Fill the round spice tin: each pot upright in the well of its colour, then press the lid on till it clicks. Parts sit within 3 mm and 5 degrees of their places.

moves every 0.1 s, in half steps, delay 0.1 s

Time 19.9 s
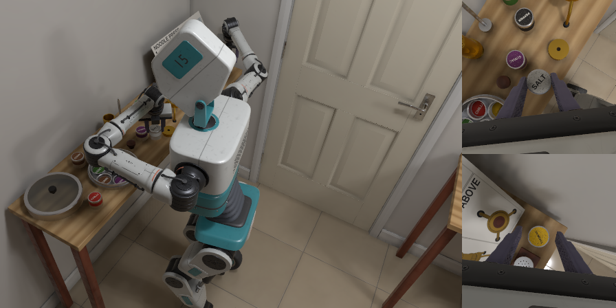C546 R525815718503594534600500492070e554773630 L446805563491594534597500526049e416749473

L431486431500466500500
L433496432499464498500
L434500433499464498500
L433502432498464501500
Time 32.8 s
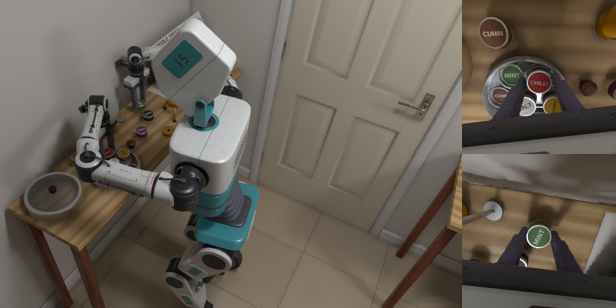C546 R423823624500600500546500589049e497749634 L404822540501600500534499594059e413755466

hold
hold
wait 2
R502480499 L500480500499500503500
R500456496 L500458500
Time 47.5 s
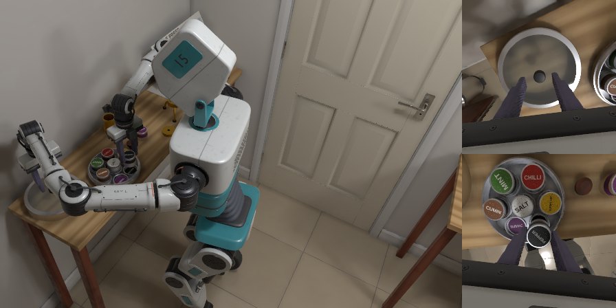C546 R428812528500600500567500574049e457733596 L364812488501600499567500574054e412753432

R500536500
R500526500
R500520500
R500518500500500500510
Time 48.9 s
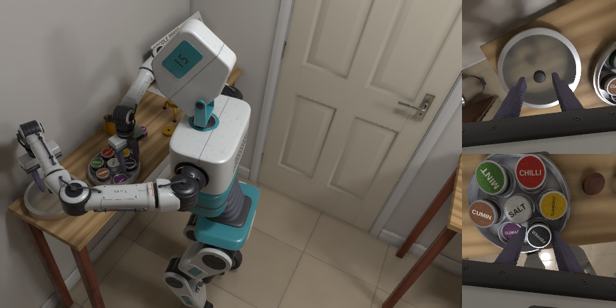C546 R428821528500600500568499573054e456737596 L364812488501600499567500574054e412753432

R502448534500508500500e527470530
R506456566500518500500e543470551
R506470585500528500500e552484564
R507486592500534500500
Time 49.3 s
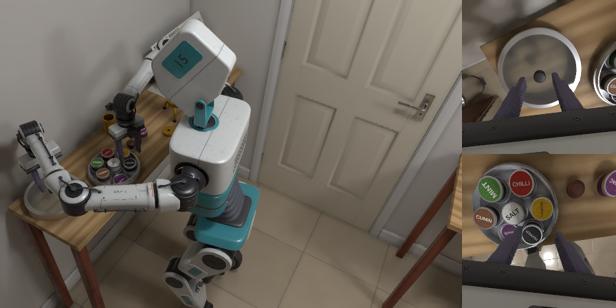C546 R428812535499600500573501569070e461732602 L364812488501600499567500574054e412753432

R507496587500536500500
R507500583501536497500
R505500583501536497500
R506504585502536499500
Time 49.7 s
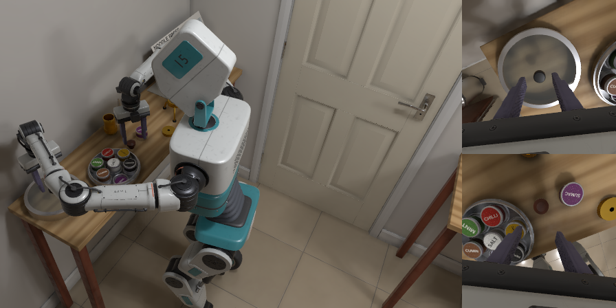C546 R430810557500600499590500544070e476733619 L364812488501600499567500574054e412753432

R507510587500534500500e557504542
R505514583500530500500e552508538
R505518564502520499500
R503524540502510499500
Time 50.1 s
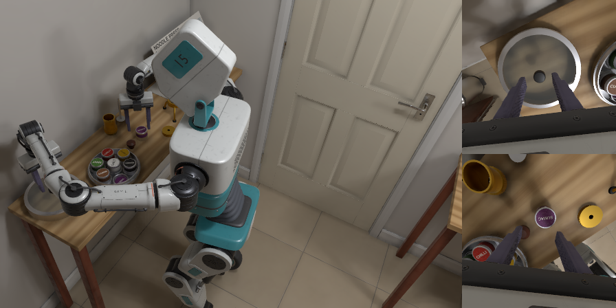C546 R431812573500600499597501523070e485735626 L364812488501600499567500574054e412753432

R499516518
hold
hold
hold
R502518499
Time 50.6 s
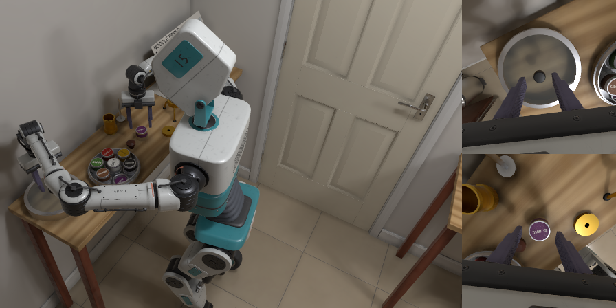C546 R432815578500600500598500518070e488737628 L364812488501600499567500574054e412753432

R502534499503500501500
R502536499
R499528498500500500473
R500518500
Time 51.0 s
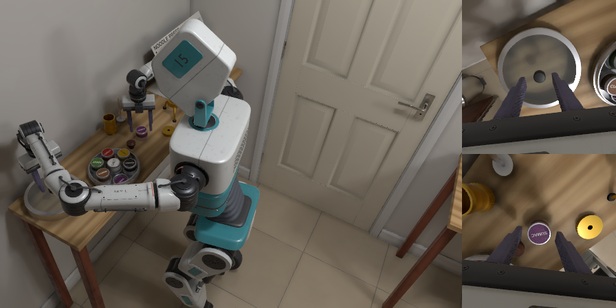C546 R432821578500600501598500518070e486740628 L364812488501600499567500574054e412753432

R500510500
hold
hold
hold
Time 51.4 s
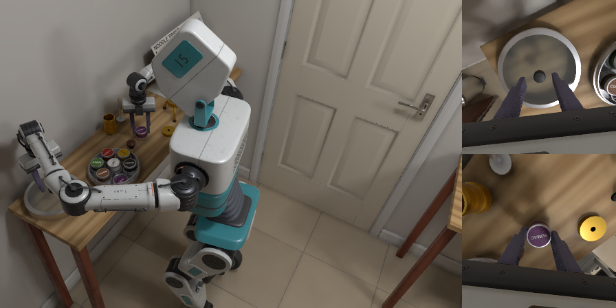C546 R432823578500600500598500518049e486740628 L364812488501600499567500574054e412753432

R500502500500500500492
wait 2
R500480500
R499458498
R498434492
R497420484e502464490
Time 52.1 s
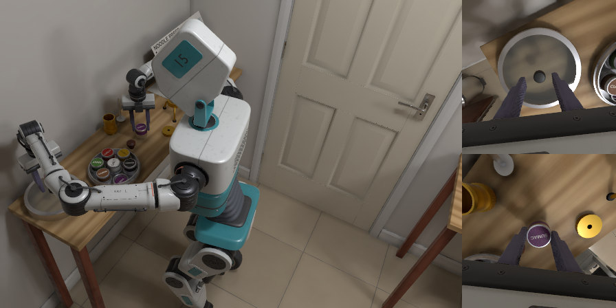C546 R432815578500600500598500518049e487737627 L364812488501600499567500574054e412753432

R492426459500496500500e486458478
R488442435500492500500
R486468416500488500500
R483490406500484500500
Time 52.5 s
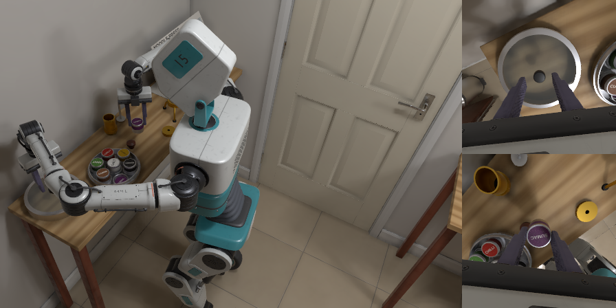C546 R429802565500600501597500524049e480730620 L364812488501600499567500574054e412753432

R482500403498482501500
R484500402498480501500e443486438
R484500402498480501500e444488431
R482502403500480500500e445496428
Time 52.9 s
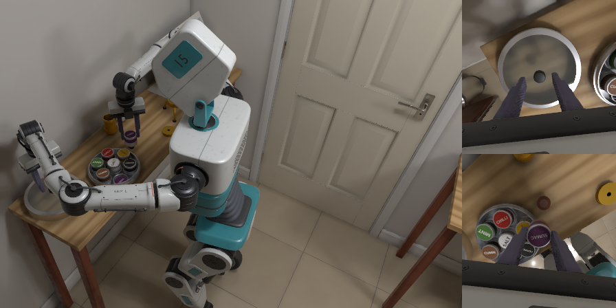C546 R426802546500600501593500536049e469728610 L364812488501600499567500574054e412753432

R483504405500480500500e449502427
R483504405498482501500e457500425
R485510410498486501500
R487514420498488501500
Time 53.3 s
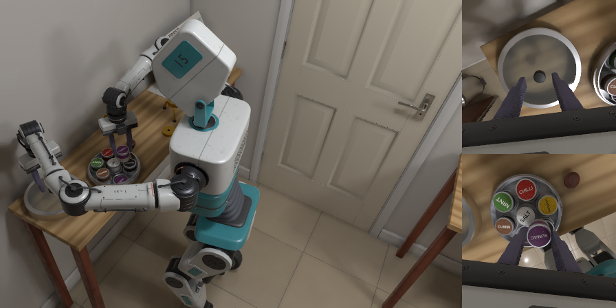C546 R422803523500600501587499550049e456727589 L364812488501600499567500574054e412753432

R489518443498492501500
R493518466498496501500
R497512484
hold
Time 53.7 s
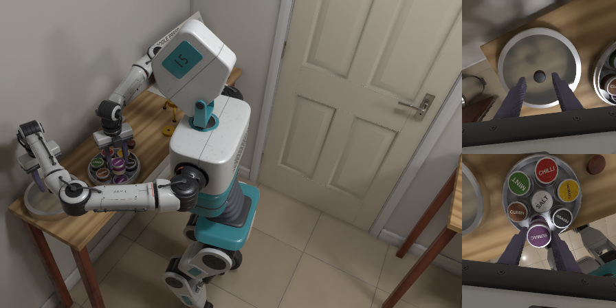C546 R421807514500600500585500553049e452730581 L364812488501600499567500574054e412753432

hold
hold
R500516500 L501520502501500502500
R501534502 L501540502
R501542502502498499500 L502544499
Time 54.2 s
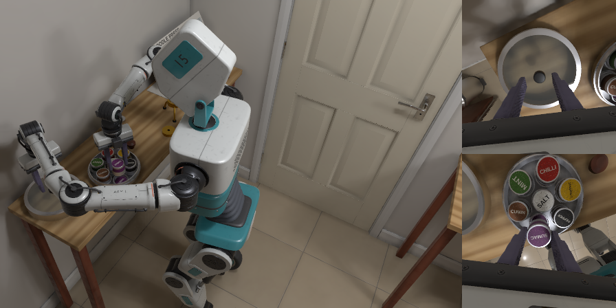C546 R421809514500600500585500553049e452732581 L364815489500600500567500574054e412755431

R500542500 L500534500502500499464
R500534500 L500520500
R502526499 L500508500
R500522500 L501502502
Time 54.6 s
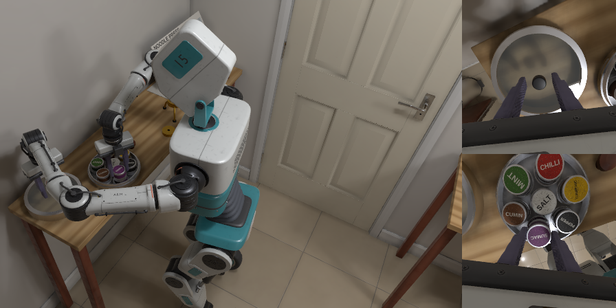C546 R421818514500600501584500554049e450735581 L364821488500600500567500574033e412758431

R500520500500500500510
R501514502500500500505
R500506500
R498502501
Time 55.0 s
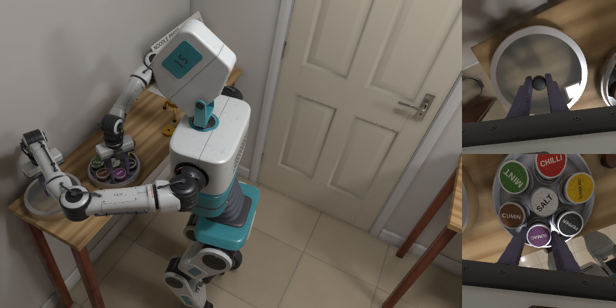C546 R421821514500600500584500554049e450737581 L364821488500600500567500574027e412758431

hold
hold
hold
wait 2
R500478500 L500480500
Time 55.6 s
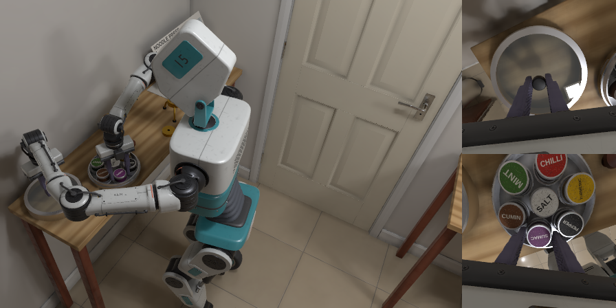C546 R421822514500600500584500554054e450737581 L364821489500600500567500574027e412758431

R501454502498500501516 L503454503498500501500
R508430507e517458512 L511430510e500462504
R516418517 L525422521e503456505
R529420535 L544428535
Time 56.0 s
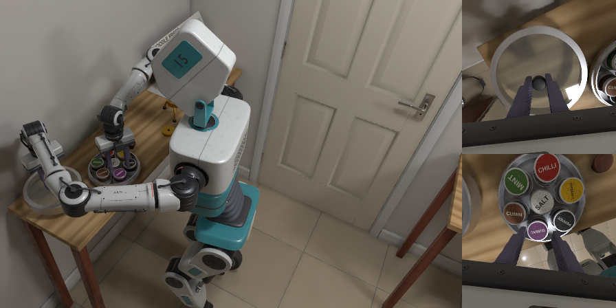C546 R422808515499600499584501554064e453729584 L367808491500600500567500574027e412751432

R543434555 L562444549
R556456569 L573464559
R562476577 L578482565
R565492580 L581494566
